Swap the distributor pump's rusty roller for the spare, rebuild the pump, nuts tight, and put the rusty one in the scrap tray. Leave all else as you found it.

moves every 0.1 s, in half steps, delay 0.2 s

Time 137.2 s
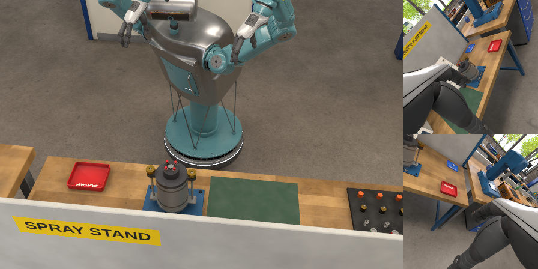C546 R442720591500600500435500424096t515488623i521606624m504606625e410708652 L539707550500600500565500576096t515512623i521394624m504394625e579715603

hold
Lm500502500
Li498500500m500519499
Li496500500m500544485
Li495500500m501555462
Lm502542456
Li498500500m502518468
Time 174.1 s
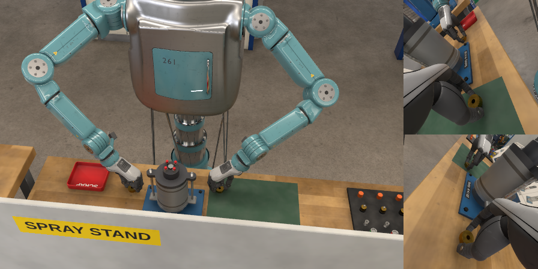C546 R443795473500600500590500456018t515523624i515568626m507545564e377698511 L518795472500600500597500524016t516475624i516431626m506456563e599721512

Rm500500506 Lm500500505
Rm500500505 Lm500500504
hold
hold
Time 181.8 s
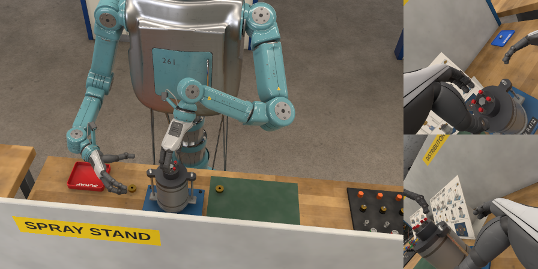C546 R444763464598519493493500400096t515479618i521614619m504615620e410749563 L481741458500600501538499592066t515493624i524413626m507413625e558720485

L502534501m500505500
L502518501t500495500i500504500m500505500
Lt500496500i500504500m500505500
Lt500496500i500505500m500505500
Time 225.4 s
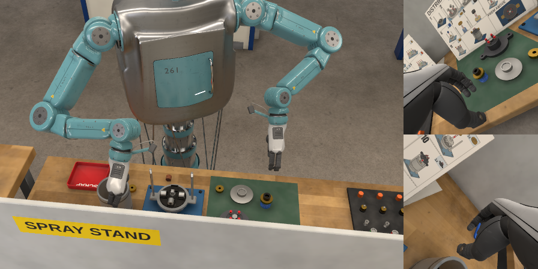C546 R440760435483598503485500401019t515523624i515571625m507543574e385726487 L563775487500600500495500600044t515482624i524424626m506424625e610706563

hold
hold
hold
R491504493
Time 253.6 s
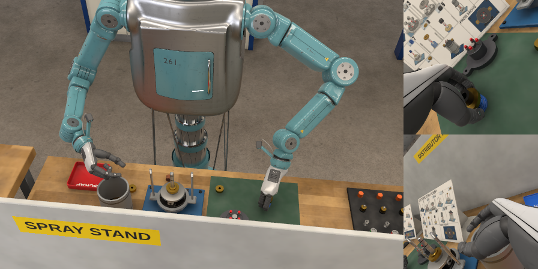C546 R435760462595528483482500402014t515526624i515567625m506544574e392741566 L557793458500600500536499593029t515476624i524432625m507432625e614708521

R472506480495510481500
R487502490496504492500
hold
hold
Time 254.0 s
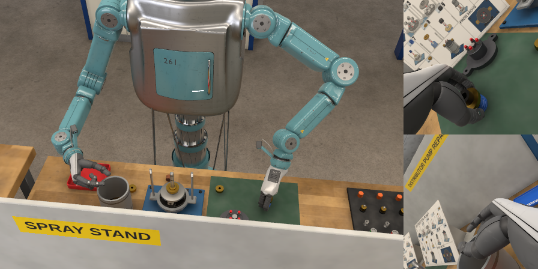C546 R425761455596507472472500404014t515526624i515567625m506544574e401746561 L557793458500600500536499593029t515476624i524432625m507432625e614708521

Ri500501500
Rt500493502i500510501m500501505
Rt499473501i500532498m499512524
Rt500452493i501548490m497546540
Rt499449484i504548483m498577530
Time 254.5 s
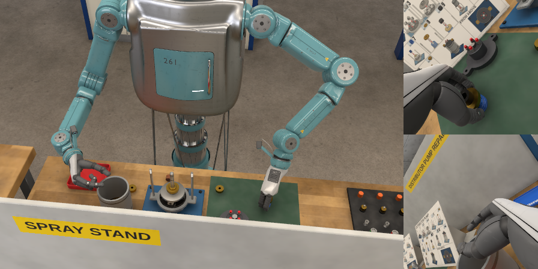C546 R425761455596507473472499404021t515522626i515573626m506544577e401746560 L557793458500600500536499593029t515476624i524432625m507432625e614708521

Rt498463482i503529486m499574508
Rt498482487i505516490
Rt501493493i503507495
Rt502497496
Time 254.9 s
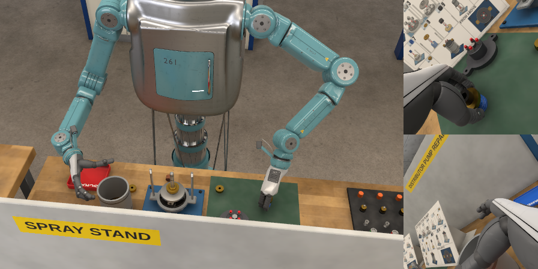C546 R425761455596507473473499404096t513468611i518625611m504621613e401746560 L557793458500600500536499593029t515476624i524432625m507432625e614708521

Rt502499498 L500496500
L500486500
L496474499
L478458508
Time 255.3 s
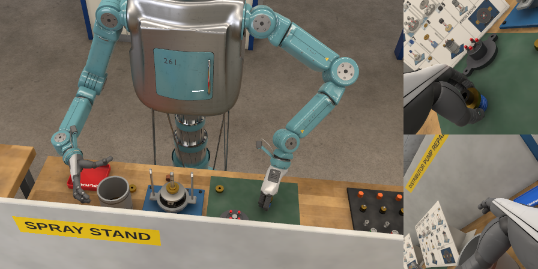C546 R425761455596507473473499404096t515464606i521630607m504630608e401746560 L557793458500600501536499593029t515476624i524432625m507432625e614708521

L455446518
L430452526
L413462533
L405468537
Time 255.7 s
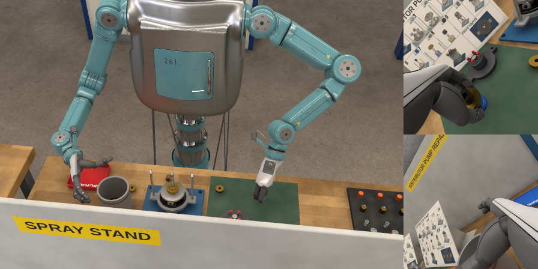C546 R425761455596507473473499404096t515464606i521630607m504630608e401746560 L552785460500600500536499593029t515476624i524432625m507432625e615705521

L403468538
L403468538e451550471
L405468537e442552467
L405468537e432556469
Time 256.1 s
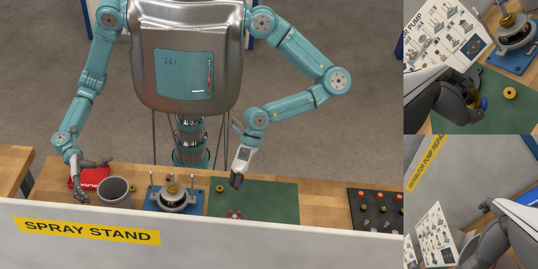C546 R425761455596507473473499404096t515464606i521630607m504630608e401746560 L530777469500600500536500593029t515476624i524432625m507432625e608714518

L405468537e422558469
L405466537e412554469
L405466529e404546467
L407456511e399532460
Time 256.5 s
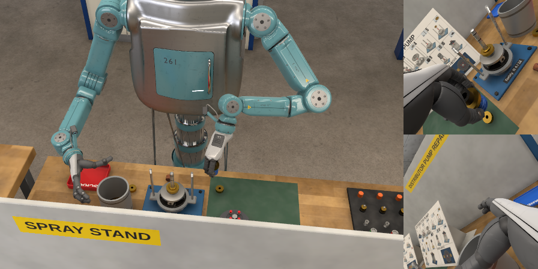C546 R425761455596507473473499404096t515464606i521630607m504630608e402746560 L510770476500600500536500593029t515476624i524432625m507432625e594726511

L413448490e401516454
L430440462e416496448
L445436441e433480446
L455436428499500502500e444468448
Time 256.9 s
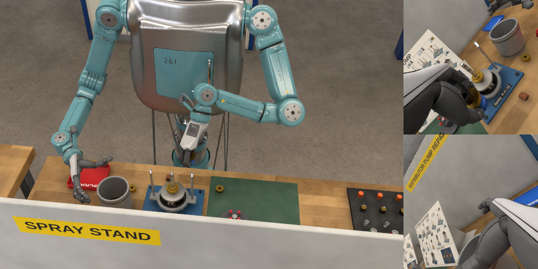C546 R425761455596507473473499404096t515464606i521630607m504630608e402746560 L491760477500600500536499593029t515476624i524432625m507432625e572733503

L462440426
L469466437
L477498451
L487518474
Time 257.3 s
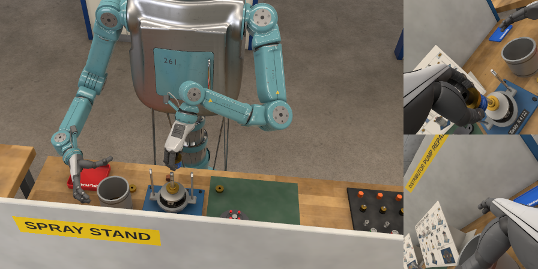C546 R425761455596507473473499404096t515464606i521630607m504630608e402746560 L481748462500600500536500593029t515476624i524432625m507432625e559727492

L496524492
L500516500
L502506501
hold
